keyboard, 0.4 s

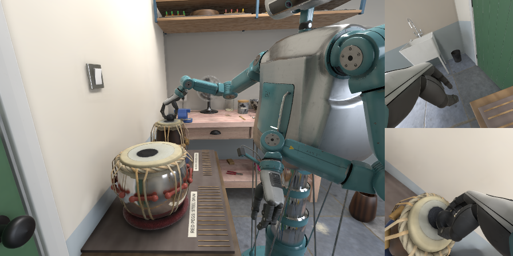R -140 231 1082, -1 100 0, -100 -1 10, 41, tips 13 18 124, 21 74 125, 3 74 125. L 168 386 421, -34 94 -4, -11 0 99, 11, tips 15 -29 125, 15 -65 126, 6 -44 74. Base. Camera 526, -1 27 96, 100 3 0

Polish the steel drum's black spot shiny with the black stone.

R> d16 f1 s33 x15 L> x1
